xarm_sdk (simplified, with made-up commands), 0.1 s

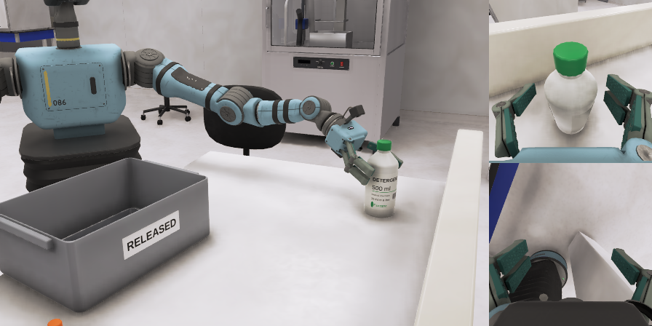R 555 -355 953, 7 -11 -99, -23 -97 9, 120. L 631 619 1004, 85 30 -44, 34 -94 0, 104. Camera 1511 -28 1390, -89 32 -33, 34 94 -1
right.set_servo_cartesian([554.5, -354.7, 952.9, 174.9, -5.1, -13.0])
right.set_gripper_position(850)
left.set_servo_cartesian([631.0, 618.6, 1004.2, -179.9, -63.9, 19.6])
left.set_gripper_position(735)

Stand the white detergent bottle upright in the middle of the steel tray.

right.set_servo_cartesian([554.6, -354.5, 952.8, 174.9, -5.1, -13.0])
left.set_servo_cartesian([631.2, 618.5, 1004.1, -179.9, -63.9, 19.6])
left.set_gripper_position(451)
